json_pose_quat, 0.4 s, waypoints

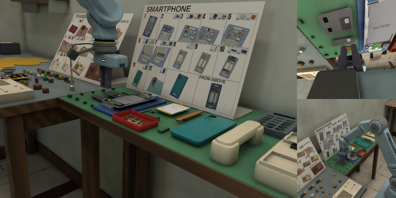R 539 -9 57, -1 0 -100, 1 -100 0, 11. Camera 104 -597 222, 70 66 -28, 69 -72 4
{"arm": {"position": [0.539, -0.009, 0.057], "rotation": [0.002, -1.000, -0.003, 0.003], "gripper": 0.011}}

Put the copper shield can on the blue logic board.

{"arm": {"position": [0.600, -0.077, 0.061], "rotation": [-0.002, -1.000, -0.003, 0.000], "gripper": 0.008}}
